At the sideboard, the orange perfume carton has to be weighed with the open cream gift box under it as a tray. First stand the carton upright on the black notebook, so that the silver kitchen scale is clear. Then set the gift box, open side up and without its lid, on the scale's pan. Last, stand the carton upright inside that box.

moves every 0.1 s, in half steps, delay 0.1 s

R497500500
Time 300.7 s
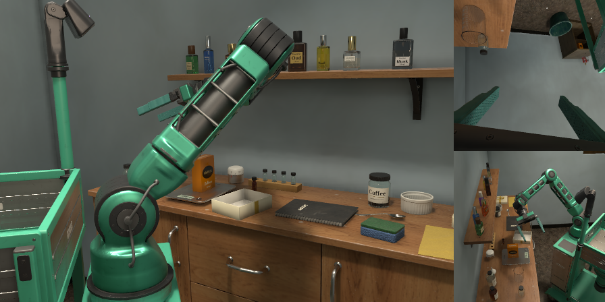C511 R433541600409536519470473408128e516492493

R507510502513502490500
R522528506534502476500
R533540507554500459500
R540548512564500446492
R539544511568496435500
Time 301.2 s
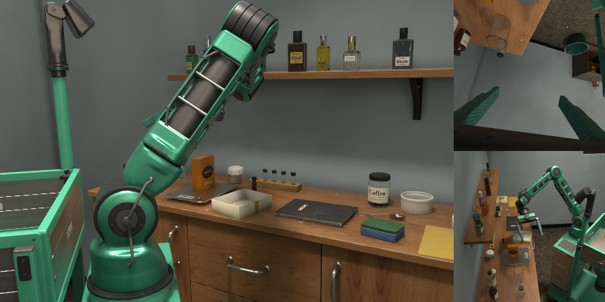C511 R439547601417547531468506406128e507483488

R540544512567492426485
R538540514560488421500
R538538514553486419482
R539536511548484415500
R539536511538484412492
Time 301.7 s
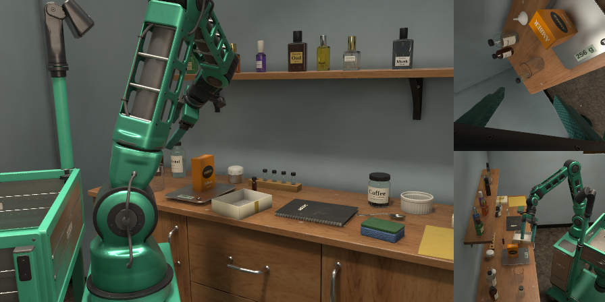C511 R451560605456567559510569429105e465462476

R539534511530484411500
R537534512523482409493
R537534512516482409500
R537534512510484409493
R537534512503488415500
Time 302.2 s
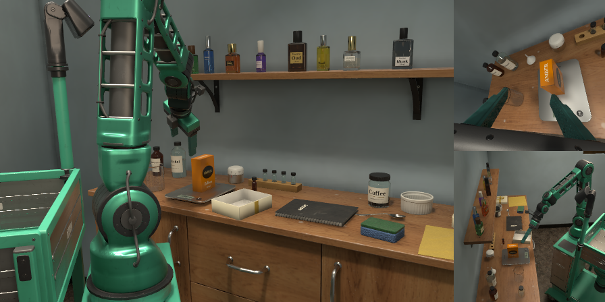C511 R462569608503570571572548450083e447459474

R533534513497492421500
R529534515495498431500
R525534519494506446500
R519532518498512464500
R507522512498510481500
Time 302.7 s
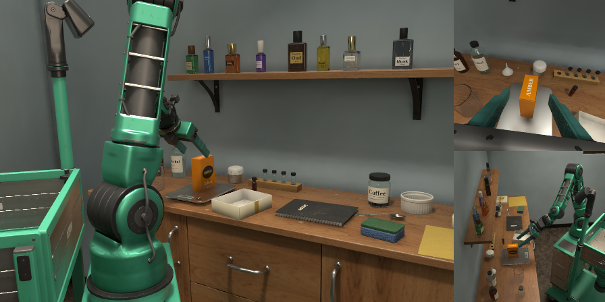C511 R470577612538561569586503450083e459465495

hold
R496502501
hold
hold
hold
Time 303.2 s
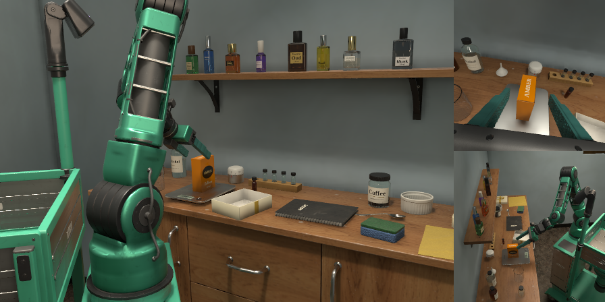C511 R471578613542561568585500448083e459466499

R494502499
R493500500
R494500499
hold
hold
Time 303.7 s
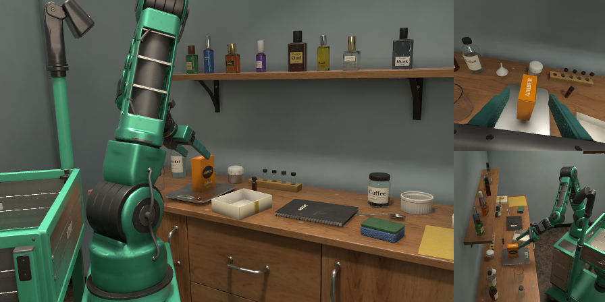C511 R470578613542561568585500447083e459466500

R497502502
R503514513
R511530527502502499500
R520548543e557546577
R524556547502504499480e559554583
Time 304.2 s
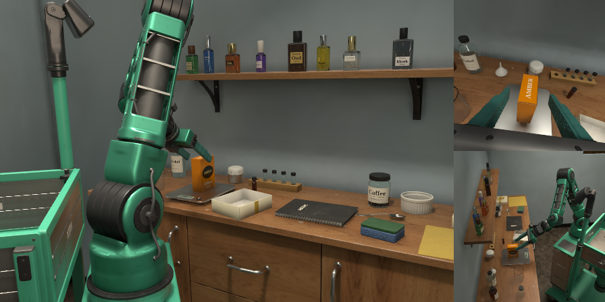C511 R472582616542560568585500447083e462469505

R522554541e552550571
R513540530500500500471
R510526520
R505518514500500500489
R502512509
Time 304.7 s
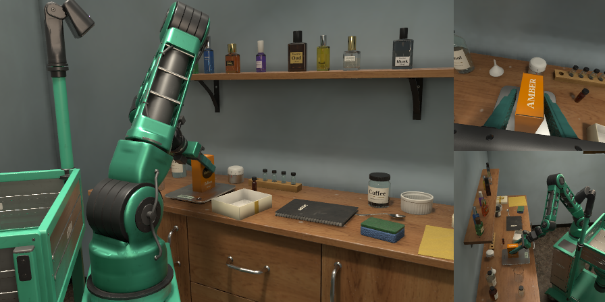C511 R477593625543560567584500446052e470478520

R502510506
R500504503
R498500501
hold
R497498500500500500486
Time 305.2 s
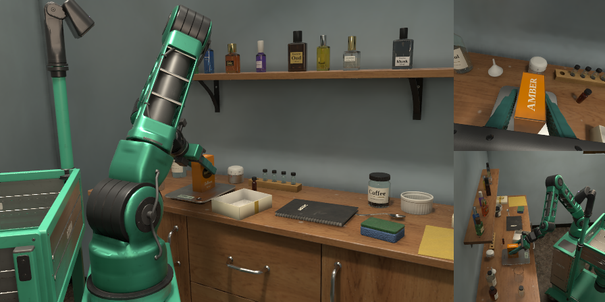C511 R478595626543560567584500446052e471480522

hold
hold
hold
hold
hold
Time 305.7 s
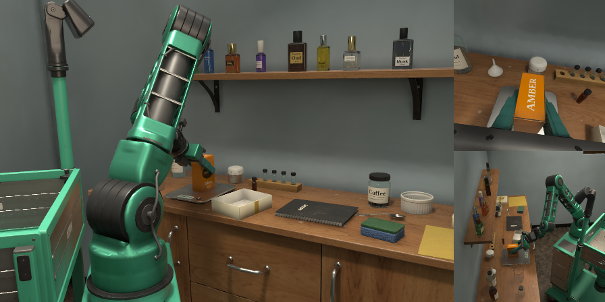C511 R478595626543560567584500446040e471480522

R497496500500500500496
R497482500
R500462497
R511444489
R524436482
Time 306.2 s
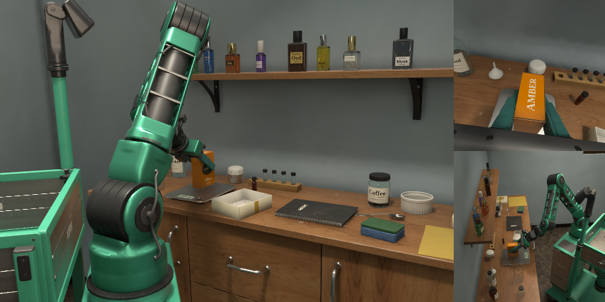C511 R478590626543560567584500446040e470478519

R530450477
R527470476
R518488484
hold
hold
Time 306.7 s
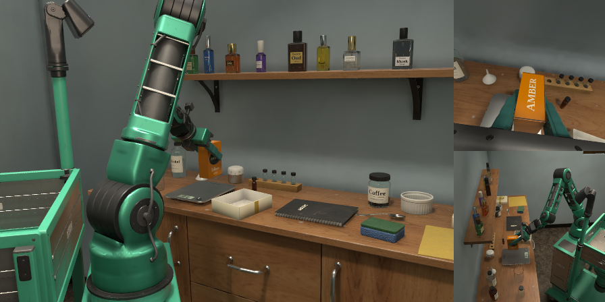C511 R485582621543560567584500446040e469471506

hold
hold
hold
R498496501
hold
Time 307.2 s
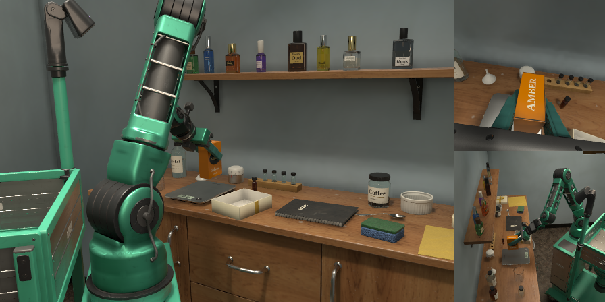C511 R485582621543560567584500446040e469471506

hold
hold
R516498485
R538498471
R563496454
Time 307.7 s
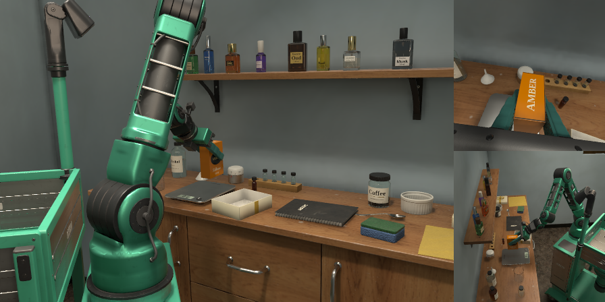C511 R489581619543560567584500446040e469470502

R576496444
R584496438e529488440
R587498436
R585498437
R585496437499500498500
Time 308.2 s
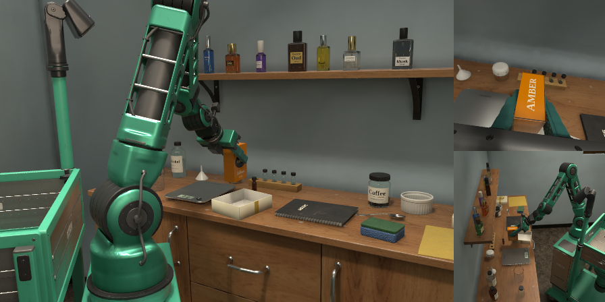C511 R511582603543560567584500446040e470465486

R585496437
R588496434
R587496436
R588496437
R586496438
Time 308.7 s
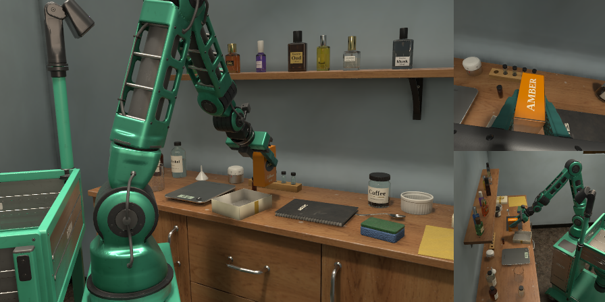C511 R532581589543560567584500446040e470463477

R586496438
R587496436
R585496437
R585498437
R578504445
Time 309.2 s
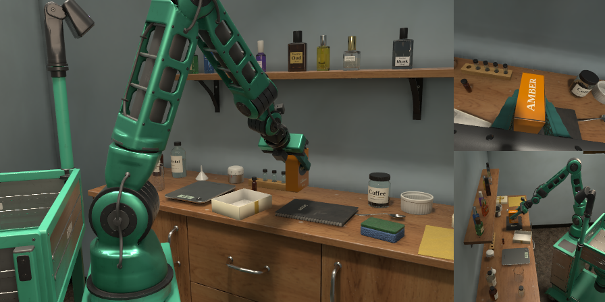C511 R558581571543560567584500446040e478464467

R555518460e586532474
R533534474
R511544489
R500546497
R497538500
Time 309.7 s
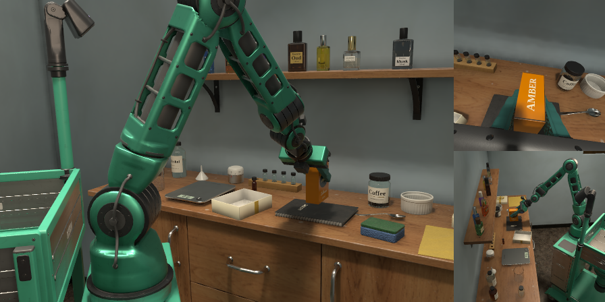C511 R567590565543560567584499446040e488468463

R497526500
R497516500
R497508500
R497502500
hold
